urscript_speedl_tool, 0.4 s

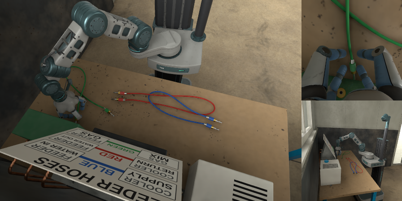R -417 805 368, 0 100 0, 65 0 -76, 44, tips 0 -32 157, 31 0 157, 0 31 158, -32 0 158. Base. Camera 830, -4 88 47, 100 4 0

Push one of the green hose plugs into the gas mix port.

speedl(in_tool([0.000, 0.007, 0.017, 0.00, 0.01, -0.13]), a=5)
rq_move(185)
set_thumb([0.000, 0.000, 0.000])
set_index([0.000, 0.000, 0.000])
set_middle([0.000, 0.000, 0.000])
set_ring([0.000, 0.000, 0.000])
set_base([0.000, 0.000, 0.000])
